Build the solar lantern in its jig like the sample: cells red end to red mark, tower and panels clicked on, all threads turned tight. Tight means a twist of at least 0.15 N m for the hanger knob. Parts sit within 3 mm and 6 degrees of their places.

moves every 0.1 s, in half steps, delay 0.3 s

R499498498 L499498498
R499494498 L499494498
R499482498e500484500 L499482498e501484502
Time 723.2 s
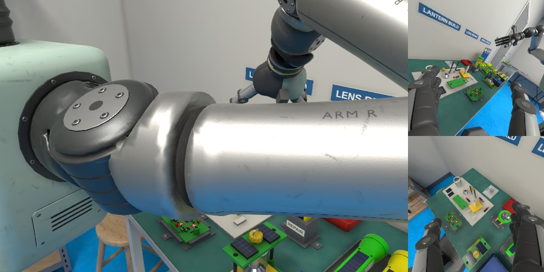C524 R531552396500573568600504497126t500425645i523574647m500574647r477574647e555522283 L421577465596510475481463409126t500576645i523426647m500426647r477426647e318587415

R499466498e500468500 L499466498e500466500
R498452496e501456502 L498452496e501456502
R498446496e502452504 L498446496e502456504
R499446498e501452502 L499446498e502456504
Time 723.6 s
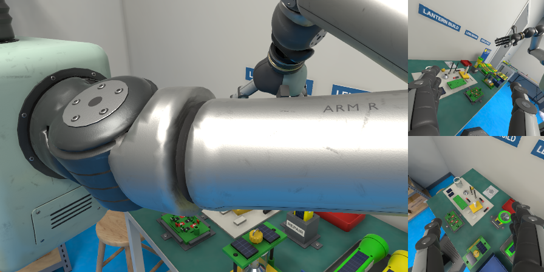C524 R531548397500573568600504497126t500425645i523574647m500574647r477574647e555519283 L421573465596510475481463409126t500576645i523426647m500426647r477426647e318583415

R499458498e500458500 L499456498e499456503
R499460498e500460500 L499460498e498458501
R499460498e500460500 L499460498e500460500
R498460496e501460502 L499460498e501460502
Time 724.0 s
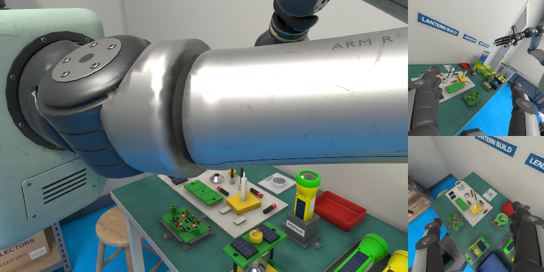C524 R531537397500573568600504497126t500425645i523574647m500574647r477574647e555509283 L421563465596510475481463409126t500576645i523426647m500426647r477426647e318574416

R498462496e500462500 L499462498e500460500
R499468498e499464498 L499470498e499460498
R499484498e499478498 L498484496e499474498
Le502490499
